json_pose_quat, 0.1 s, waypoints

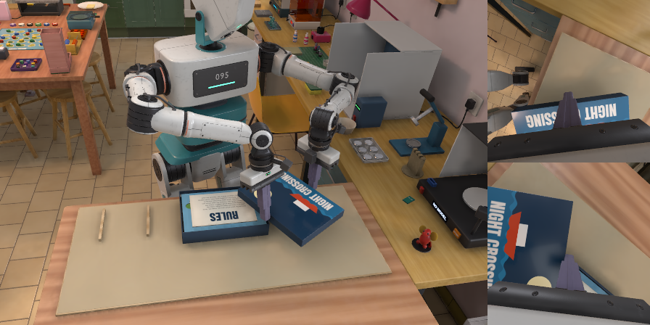R 534 -57 101, 21 2 -98, 20 -98 2, 0. L 495 155 101, 0 5 -100, 98 20 1, 0. Base. Camera 1194 -565 931, -67 43 -61, 51 86 5
{"right": {"position": [0.534, -0.057, 0.101], "rotation": [0.001, -0.990, -0.099, -0.105], "gripper": 0.000}, "left": {"position": [0.495, 0.155, 0.101], "rotation": [0.016, -0.633, -0.774, -0.021], "gripper": 0.000}, "base": [0.000, 0.000, 0.000]}

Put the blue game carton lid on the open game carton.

{"right": {"position": [0.533, -0.074, 0.103], "rotation": [0.019, -0.975, -0.193, -0.107]}, "left": {"position": [0.460, 0.116, 0.102], "rotation": [0.017, -0.560, -0.829, -0.010]}}
